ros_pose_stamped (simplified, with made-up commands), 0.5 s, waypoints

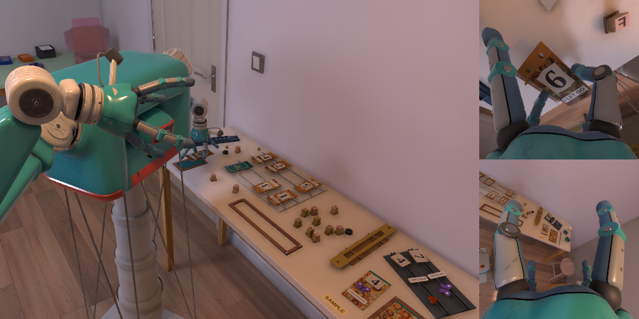R 376 -284 620, 54 77 -34, 78 -61 -15, 126, tips 0 -73 123, 72 0 123, 0 72 123, -72 0 123. L -19 480 72, 0 -1 -100, 89 -45 0, 53, tips 0 33 123, 91 0 113, 0 -33 124, -91 0 113. Base. Camera 728 -792 898, -35 79 -50, 90 43 5
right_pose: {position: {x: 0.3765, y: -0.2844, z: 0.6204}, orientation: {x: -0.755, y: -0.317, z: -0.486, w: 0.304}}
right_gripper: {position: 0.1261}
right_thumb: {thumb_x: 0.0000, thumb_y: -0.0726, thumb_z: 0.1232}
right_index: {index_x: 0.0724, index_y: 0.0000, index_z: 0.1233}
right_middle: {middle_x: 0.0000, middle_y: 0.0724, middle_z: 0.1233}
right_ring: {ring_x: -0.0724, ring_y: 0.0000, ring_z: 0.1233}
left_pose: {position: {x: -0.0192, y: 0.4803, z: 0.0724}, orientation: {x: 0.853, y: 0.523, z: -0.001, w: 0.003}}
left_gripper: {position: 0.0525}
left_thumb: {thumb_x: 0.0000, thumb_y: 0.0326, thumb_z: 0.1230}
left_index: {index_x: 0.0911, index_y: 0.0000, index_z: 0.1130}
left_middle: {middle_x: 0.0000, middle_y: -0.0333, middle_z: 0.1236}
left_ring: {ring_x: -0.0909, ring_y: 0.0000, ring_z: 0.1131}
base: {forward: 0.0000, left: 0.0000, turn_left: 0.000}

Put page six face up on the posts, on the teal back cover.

right_pose: {position: {x: 0.3763, y: -0.2849, z: 0.6204}, orientation: {x: -0.755, y: -0.317, z: -0.486, w: 0.304}}
left_pose: {position: {x: -0.0862, y: 0.4714, z: 0.0596}, orientation: {x: 0.858, y: 0.514, z: 0.003, w: 0.011}}
left_gripper: {position: 0.0373}
left_thumb: {thumb_x: 0.0000, thumb_y: 0.0303, thumb_z: 0.1225}
left_index: {index_x: 0.0936, index_y: 0.0000, index_z: 0.1107}
left_middle: {middle_x: 0.0000, middle_y: -0.0300, middle_z: 0.1231}
left_ring: {ring_x: -0.0935, ring_y: 0.0000, ring_z: 0.1100}
base: {forward: 0.0002, left: 0.0000, turn_left: 0.000}
